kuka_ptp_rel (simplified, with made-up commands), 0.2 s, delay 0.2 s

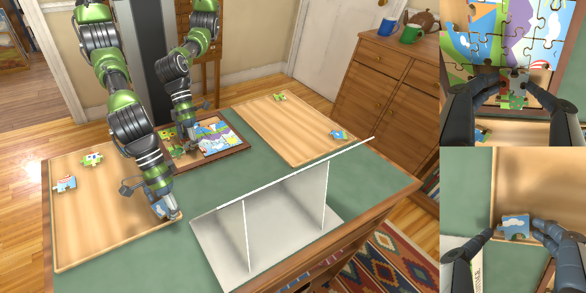R joints 2 24 62 13 -49 159, 666 -225 34, -1 -1 -100, -97 -24 1, 66, tips 0 -42 146, 12 41 147, -12 41 147. L joints -42 10 84 -28 -66 -134, 474 -71 41, 0 2 -100, 100 -1 0, 41, tips 0 29 145, 12 -29 146, -12 -29 146. Torso joints 698. Base. Camera 1061 -284 585, -64 36 -68, 48 88 2

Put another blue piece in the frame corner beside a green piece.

R: PTP_REL {A1 0.15, A2 -1.37, A3 2.17, A4 -0.04, A5 -0.81, A6 0.05}
R: GRIP(66.0)
L: GRIP(26.4)
